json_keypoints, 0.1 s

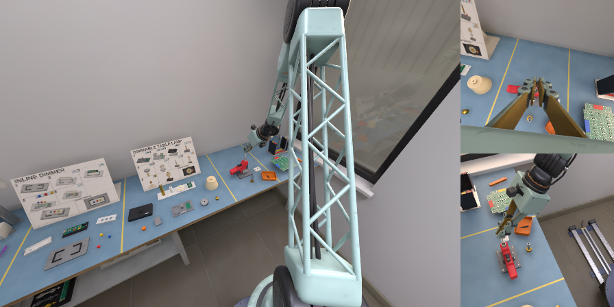R 805 -360 235, 58 3 -81, 6 -100 0, 7. Camera 57 169 866, 71 -38 -59, -47 -88 0
{"arm": {"points": [734.9, -364.6, 332.3, 804.2, -347.0, 234.9, 805.7, -373.9, 234.9]}}

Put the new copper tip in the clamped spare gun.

{"arm": {"points": [734.9, -364.6, 329.2, 804.3, -350.3, 231.9, 805.5, -370.6, 231.9]}}
